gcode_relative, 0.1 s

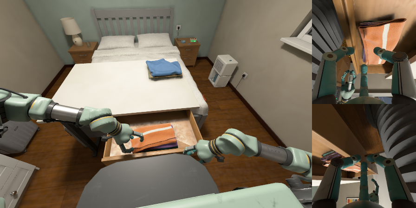R 274 -199 824, 14 51 -85, -59 73 34, 14, tips 0 -17 146, 14 8 147, -10 6 146. L 366 61 865, 0 -38 -93, 86 47 -19, 54, tips 0 35 147, 30 -18 146, -30 -17 147. Base. Head -8 48. Camera 103 -12 1433, 66 -9 -74, -14 -99 0

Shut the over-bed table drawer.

T1 G91 G1 X0.4 Y0.1 Z-8.4 A-0.1 B0.2 C-0.5 S7.5
T1 M100 (thumb) 0.0 1.2 0.0
T1 M100 (index) -2.1 -0.6 0.0
T2 G91 G1 X0.0 Y0.0 Z0.0 A0.0 B0.0 C0.0 S53.7
